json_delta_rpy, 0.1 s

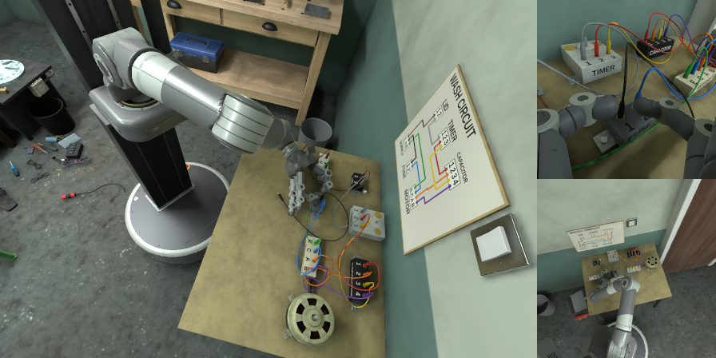R 610 266 55, 96 -16 -24, -15 -99 7, 16, tips 0 -21 158, 30 120 161, 0 19 160, -30 120 161. Base. Camera 706 -200 760, -31 45 -84, 71 70 11

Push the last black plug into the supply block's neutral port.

{"arm": {"position": {"x": -7.9, "y": 1.7, "z": 7.8}, "rotation": {"roll": 0.2, "pitch": 1.1, "yaw": 0.0}, "grip": 0.09, "index": {"index_x": 0.0, "index_y": -1.1, "index_z": 0.9}, "ring": {"ring_x": 0.0, "ring_y": -1.0, "ring_z": 0.8}}}
